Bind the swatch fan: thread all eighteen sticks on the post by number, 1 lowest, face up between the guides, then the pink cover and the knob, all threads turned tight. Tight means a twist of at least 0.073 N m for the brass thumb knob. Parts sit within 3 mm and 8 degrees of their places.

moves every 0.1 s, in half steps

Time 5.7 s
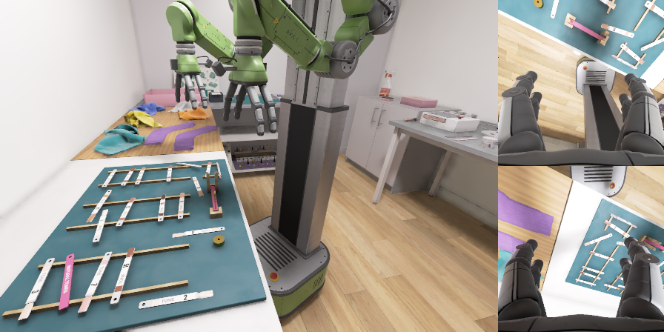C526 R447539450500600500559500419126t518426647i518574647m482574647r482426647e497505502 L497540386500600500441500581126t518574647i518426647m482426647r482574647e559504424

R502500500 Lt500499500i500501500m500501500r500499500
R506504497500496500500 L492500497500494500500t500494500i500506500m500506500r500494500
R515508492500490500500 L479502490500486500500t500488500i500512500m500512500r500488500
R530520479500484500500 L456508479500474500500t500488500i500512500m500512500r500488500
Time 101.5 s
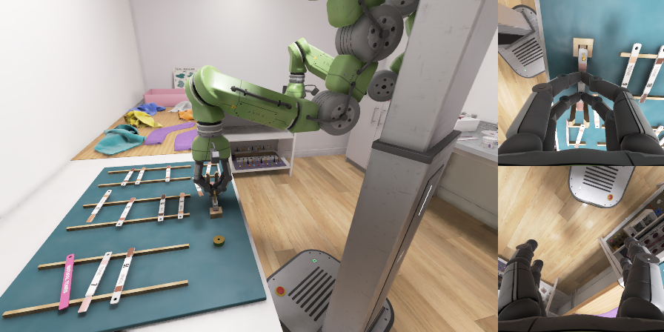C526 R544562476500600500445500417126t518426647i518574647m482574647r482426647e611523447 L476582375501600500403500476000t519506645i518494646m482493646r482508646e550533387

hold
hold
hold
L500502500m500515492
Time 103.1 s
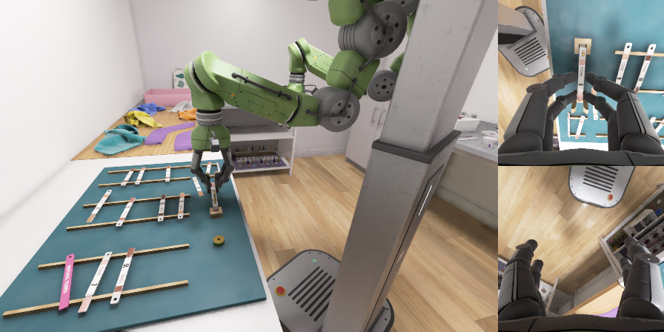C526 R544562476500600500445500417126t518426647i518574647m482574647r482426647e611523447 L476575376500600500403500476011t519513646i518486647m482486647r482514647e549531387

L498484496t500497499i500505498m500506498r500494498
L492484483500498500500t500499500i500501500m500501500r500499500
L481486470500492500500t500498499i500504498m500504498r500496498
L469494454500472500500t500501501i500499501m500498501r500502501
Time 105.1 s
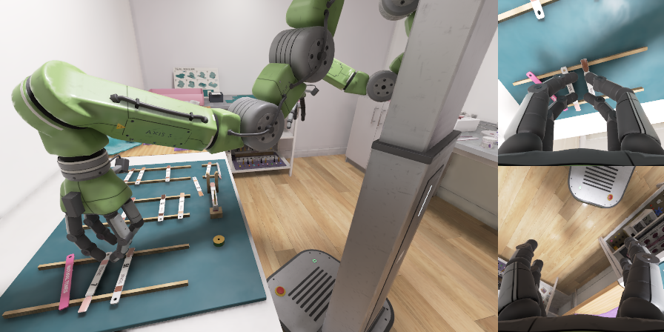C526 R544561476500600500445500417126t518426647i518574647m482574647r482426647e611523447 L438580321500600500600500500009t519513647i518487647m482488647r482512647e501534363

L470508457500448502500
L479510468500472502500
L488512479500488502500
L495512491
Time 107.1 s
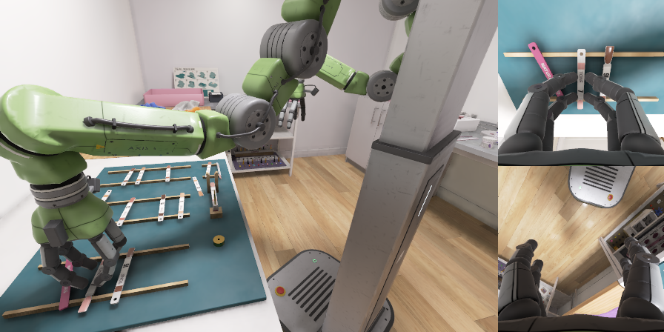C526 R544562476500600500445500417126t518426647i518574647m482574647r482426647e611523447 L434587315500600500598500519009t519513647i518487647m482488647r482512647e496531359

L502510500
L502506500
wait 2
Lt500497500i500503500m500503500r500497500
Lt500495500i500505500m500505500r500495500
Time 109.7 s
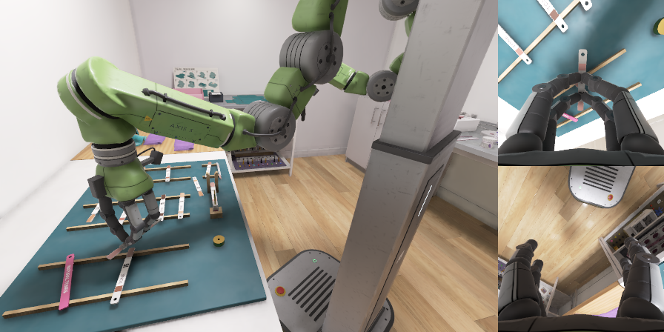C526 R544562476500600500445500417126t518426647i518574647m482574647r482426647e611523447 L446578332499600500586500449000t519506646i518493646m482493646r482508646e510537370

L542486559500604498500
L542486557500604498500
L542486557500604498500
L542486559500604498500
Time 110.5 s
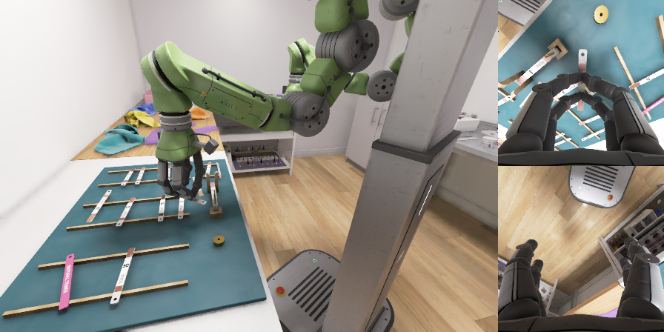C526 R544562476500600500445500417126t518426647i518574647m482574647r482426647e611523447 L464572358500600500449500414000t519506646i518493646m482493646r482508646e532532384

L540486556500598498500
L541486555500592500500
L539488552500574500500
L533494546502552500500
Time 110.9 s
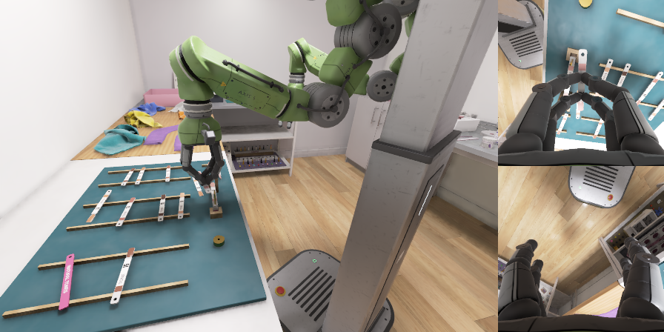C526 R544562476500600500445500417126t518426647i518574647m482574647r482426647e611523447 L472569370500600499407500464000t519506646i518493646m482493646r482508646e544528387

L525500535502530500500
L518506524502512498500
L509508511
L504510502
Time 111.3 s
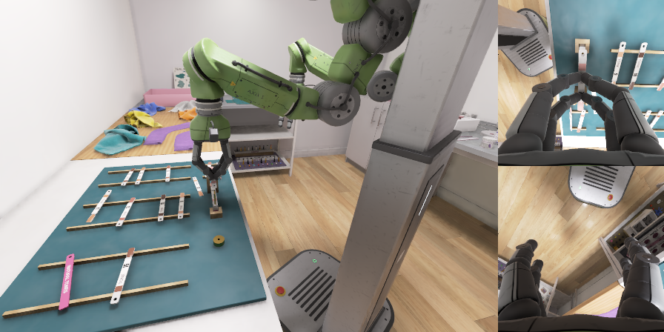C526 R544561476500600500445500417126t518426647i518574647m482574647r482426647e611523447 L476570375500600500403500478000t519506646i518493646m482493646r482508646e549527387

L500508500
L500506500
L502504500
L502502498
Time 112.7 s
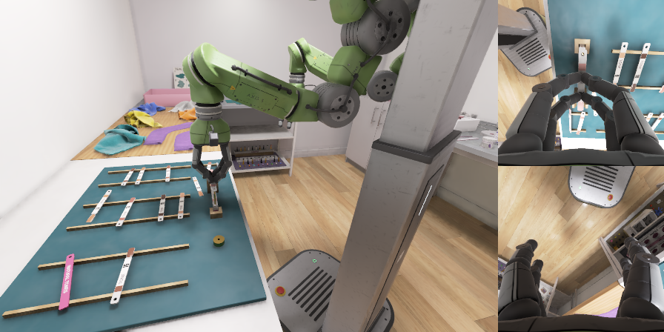C526 R544562476500600500445500417126t518426647i518574647m482574647r482426647e611523447 L476572375501600500403501477000t519506646i518493646m482493646r482508646e549528387

L502500500
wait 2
L500502500
L500506500
L500510500
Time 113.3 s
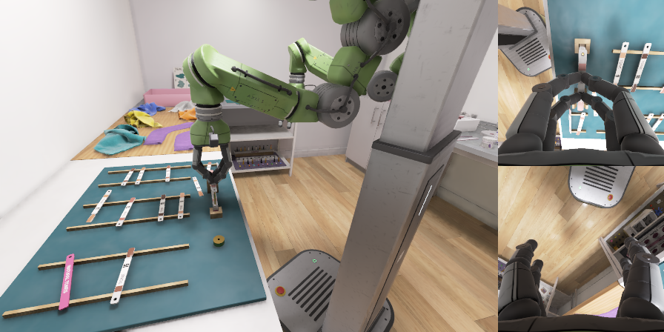C526 R544562476500600500445500417126t518426647i518574647m482574647r482426647e611523447 L476573375501600500403501477000t519506646i518493646m482493646r482508646e549529387

L502516498
L502526498
L500532500
L500534500
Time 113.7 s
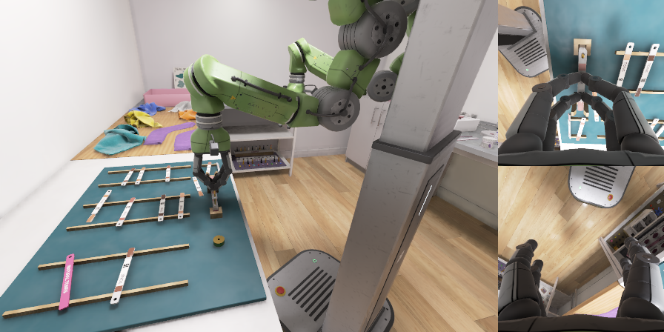C526 R544562476500600500445500417126t518426647i518574647m482574647r482426647e611523447 L476578375501600500403501477000t519506646i518493646m482493646r482508646e550531387

L502528500
L502516500
L502506500
hold
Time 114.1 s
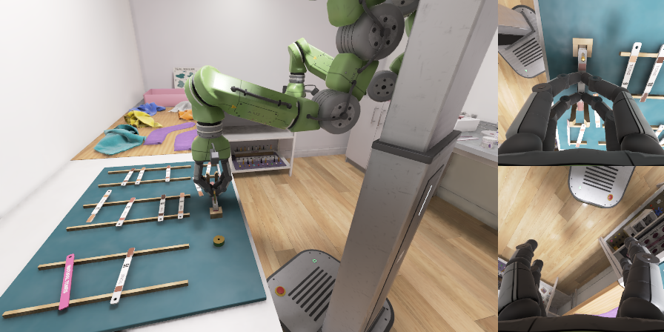C526 R544562476500600500445500417126t518426647i518574647m482574647r482426647e611523447 L476582375501600500403501477000t519506646i518493646m482493646r482508646e550532387

hold
L502502498t500491495i500514493m500515492r500484492
Lt500497498i500506497m500507496r500492496
Lt500504500i500497500m500498499r500501499
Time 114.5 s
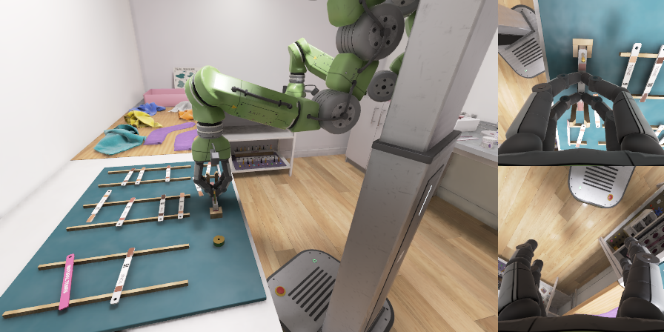C526 R544562476500600500445500417126t518426647i518574647m482574647r482426647e611523447 L476582375500600500403500477000t519506646i518493646m482493646r482508646e550532387

L500500500t500507501i500494501m500494501r500505500
L500490500m500493501
L500476500m500495501r500505501
L502460500
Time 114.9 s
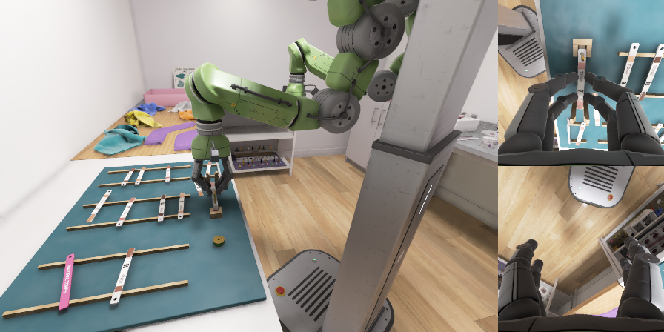C526 R544562476500600500445500417126t518426647i518574647m482574647r482426647e611523447 L476580375500600500403501477008t519512646i518488646m482487647r482512646e550531387

L502452500r500501500
L500458500
L500470500
hold
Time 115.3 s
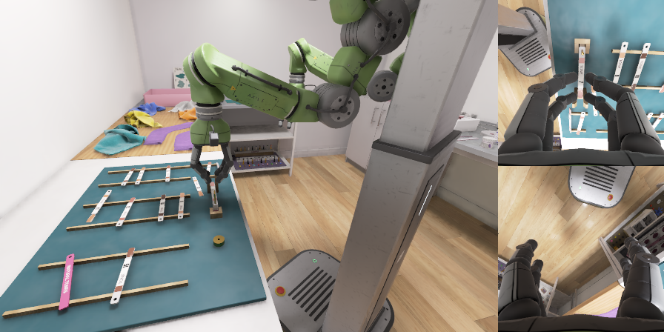C526 R544562476500600500445500417126t518426647i518574647m482574647r482426647e611523447 L476571375500600500403500477009t519513647i518488647m482487646r482513646e549528387

hold
hold
hold
hold
B499500499
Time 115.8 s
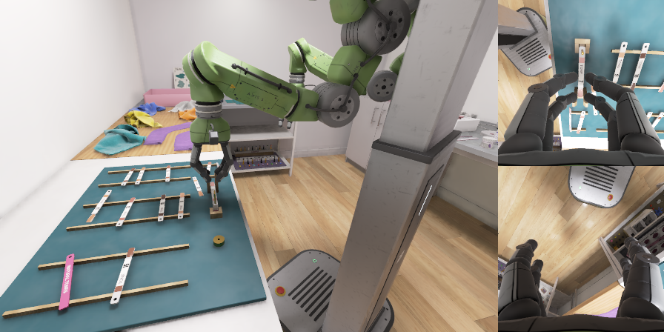C526 R544562476500600500445500417126t518426647i518574647m482574647r482426647e611523447 L476571375501600500403501477009t519513647i518488647m482487646r482513646e549528387

L500498498 B498501497
L500498498500498500500 B497501495
B495501494
L500498498500498500500 B494502493
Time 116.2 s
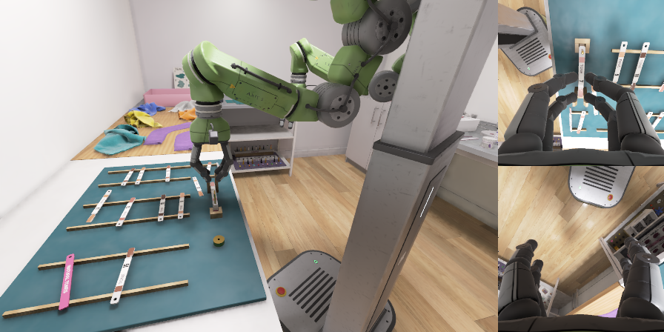C526 R546562475500600500444500417126t518426647i518574647m482574647r482426647e612523446 L476571375501600500402501478009t519513647i518488647m482487646r482513646e549528386

L500498496500496502500 B494502491
L498500496500494502500 B493502490
L496500498500494500500 B492502489
L498500498500496500500 B491503487
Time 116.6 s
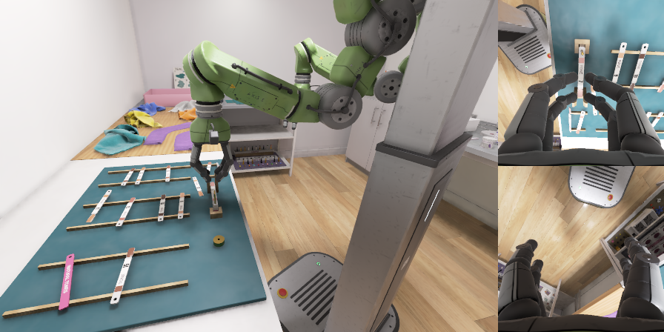C526 R549562473500600500441500419126t518426647i518574647m482574647r482426647e615523442 L476571375500600500403500477009t519513647i518488647m482487646r482513646e549528384

L498500498500496500500 B490503486
L498500498500494500500 B489504485
L498498496500492500500 B488504484
L496498496500492500500 B487504482
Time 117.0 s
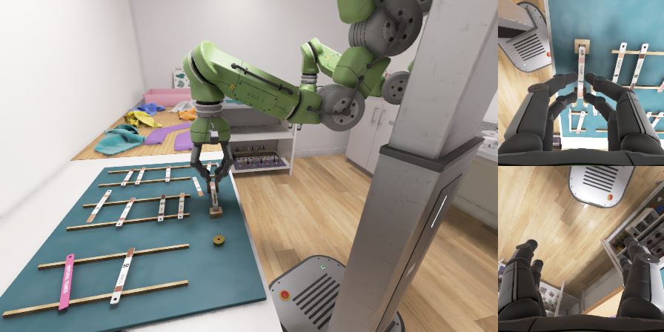C526 R555562470500600500437500422126t518426647i518574647m482574647r482426647e618523436 L476571375500600500403500477009t519513647i518488647m482487646r482513646e550529381

L496500496500492500500 B487504482
L496500496500492500500 B486504481
L496500498500492500500 B486504480
L496498498500492500500 B485505479
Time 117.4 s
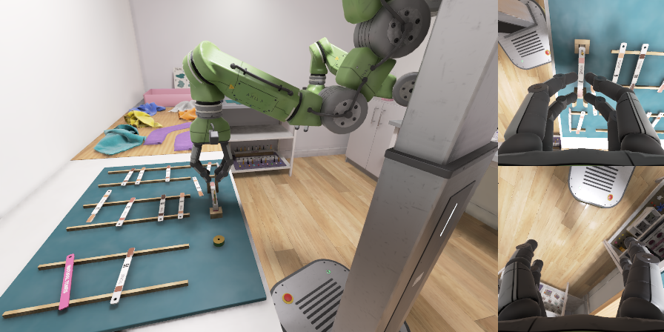C526 R561562466500600500433500426126t518426647i518574647m482574647r482426647e623523428 L476571375500600500403500477009t519513647i518488647m482487646r482513646e550529378

L496498496500492500500 B485505479
L495500493500492500500 B484505479
L495500493500492500500 B484505478
L496498496500490500500 B484505478
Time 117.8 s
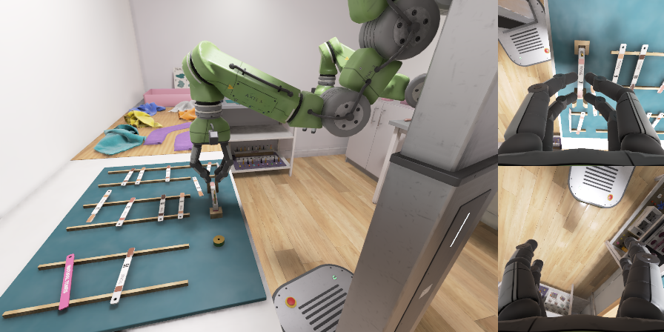C526 R568562460500600500428500431126t518426647i518574647m482574647r482426647e627523419 L476571375501600500403501477009t519513647i518488647m482487646r482513646e549529373

L496498496500490500500 B484505478
L496500498500492500500 B484505478
L494500497500492500500 B484505477
L494500495500490500500 B484505477
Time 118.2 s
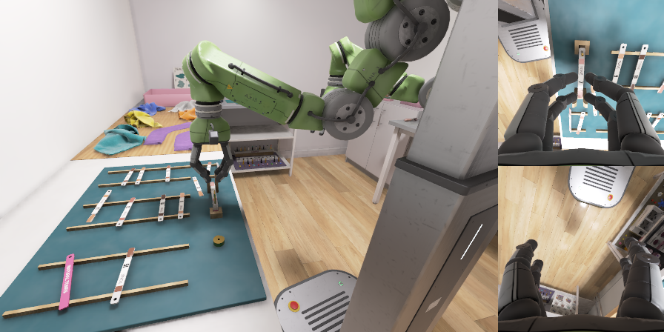C526 R575562454500600500423500436126t518426647i518574647m482574647r482426647e631523409 L476571375501600500403501477009t519513647i518488647m482487646r482513646e549530369

L494498495500490500500 B484505478
L496498496500492500500 B484505478
L496500496500492502500 B484505479
L496500496500492502500 B485505479
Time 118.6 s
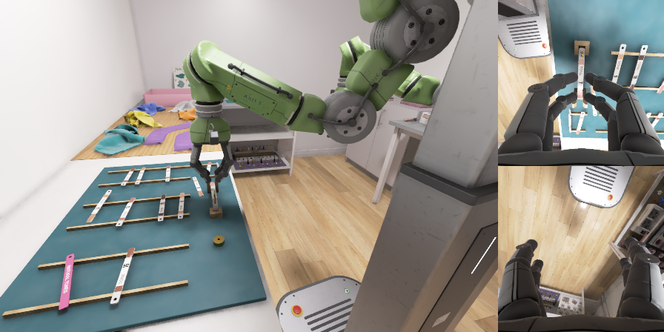C526 R581562448500600500419500441126t518426647i518574647m482574647r482426647e634523399 L476571374500600500403500477009t519513647i518488647m482487646r482513646e549530365

L496500496500492500500 B486505480
L496500498500492498500 B486504480
L494500497500492500500 B486504481
L496498498500492500500 B487504482
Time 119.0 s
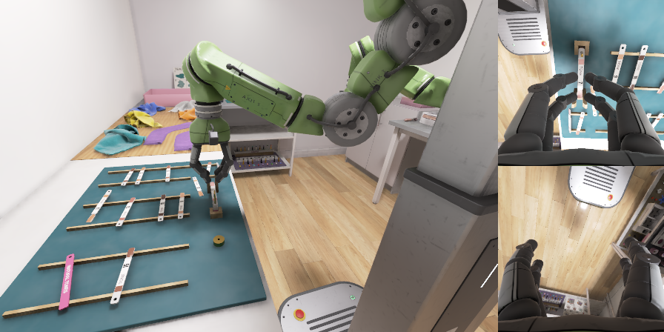C526 R587562442500600500416500446126t518426647i518574647m482574647r482426647e636523390 L476571374500600500403500477009t519513647i518488647m482487646r482513646e548530362

L498498496500494500500 B488504484
L498500498500494500500 B489503484
L498500498500494500500 B489503485
L498498498500494500500 B490503487
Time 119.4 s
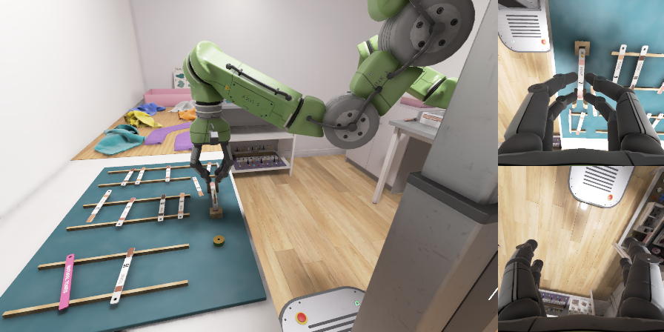C526 R591562437500600500413500450126t518426647i518574647m482574647r482426647e638523382 L476571374501600500403501477009t519513647i518488647m482487646r482513646e547530359

L498498498500494500500 B491503488
L498500498 B492503489
L498500498500496500500 B493502490
B494502492
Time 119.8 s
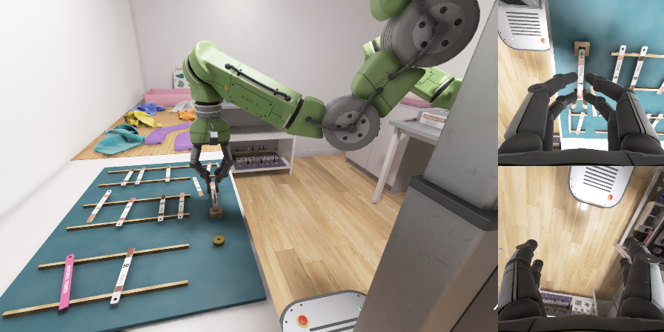C526 R593561434500600500412500453126t518426647i518574647m482574647r482426647e639523377 L476571374501600500403501477009t519513647i518488647m482487646r482513646e547531357

L498498500500498502500 B495501493
L498498500500498502500 B496501495
L500500500500498500500 B498501496
hold
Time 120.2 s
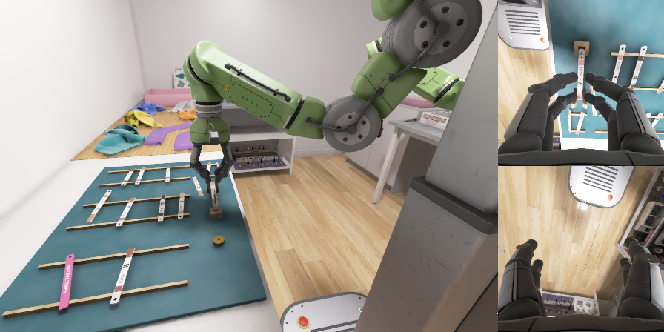C526 R594561432500600500411500454126t518426647i518574647m482574647r482426647e639523375 L476571374500600500403500477009t519513647i518488647m482487646r482513646e547531356

hold
L500498500
hold
hold
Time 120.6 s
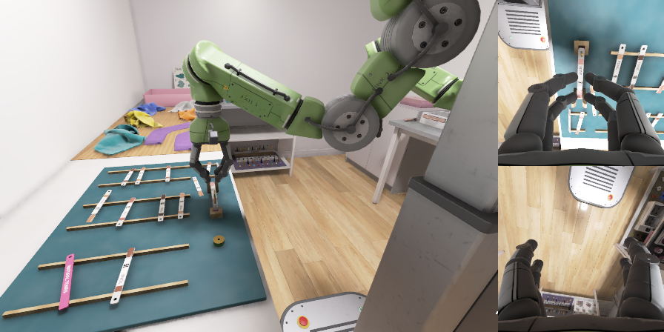C526 R594562432500600500411500454126t518426647i518574647m482574647r482426647e639523375 L476571374500600500403500477009t519513647i518488647m482487646r482513646e546531356

Lt500501500i500499500
L500496502500506500500t500502500i500498500m500499500r500501500
L499494510500516500500
Re500502500 L498494520500534500500e494484499
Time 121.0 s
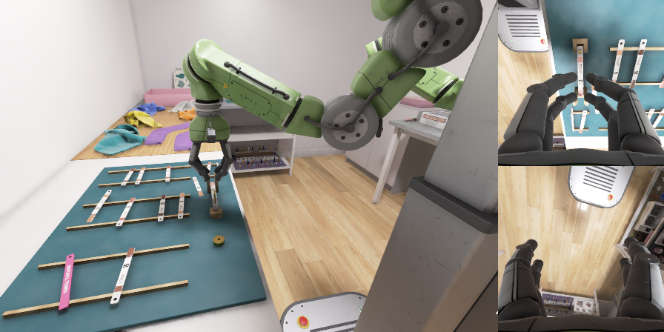C526 R594562432500600500411500454126t518426647i518574647m482574647r482426647e639523375 L475570376500600499401500485012t519514647i518486647m482486646r482514646e546530356

L495494528500554500500m500499500
L492494539500576500500
L491494547502590500500
L490494553502596500500
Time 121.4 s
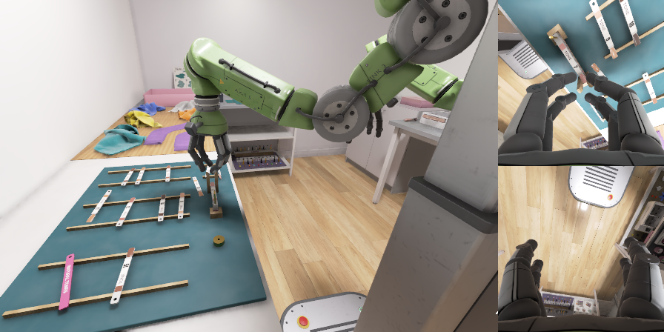C526 R594561432500600500411500454126t518426647i518574647m482574647r482426647e639523375 L473569385501600499410501543013t519515647i518486647m482486647r482514646e542526357

L488498555502598500500
L488498555502600500500
L488498555502600502500
L490498555502600502500
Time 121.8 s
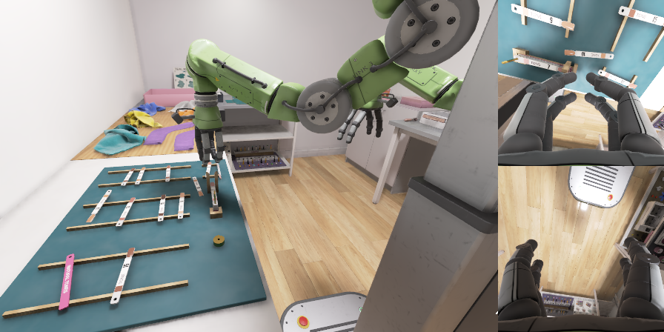C526 R594562432500600500411500454126t518426647i518574647m482574647r482426647e639523375 L470569398500600499465501593013t519515647i518486647m482485647r482514646e536523360

L490500555502600500500
L494504556502600500500
L498508554502600500500
L505518551500600500500
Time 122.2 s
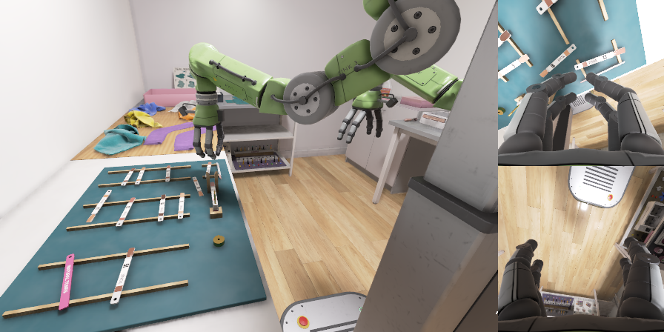C526 R594562432500600500411500454126t518426647i518574647m482574647r482426647e639523375 L469571410500600499539500592013t519515647i518486647m482485647r482514646e531521365

L511526545502598500500
L518532538502596500500
L521534532502594500500
L518534524502578500500
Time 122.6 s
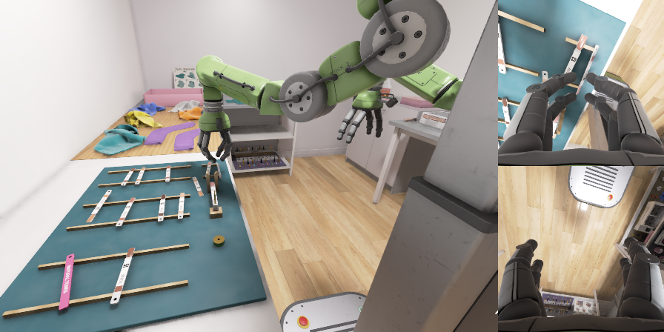C526 R594562432500600500411500454126t518426647i518574647m482574647r482426647e639523375 L473578418501600499590500544013t519515647i518486647m482485647r482514646e529520367

L514532518502560500500
L509526509502538500500
L504520502502518500500
L502516498500506500500
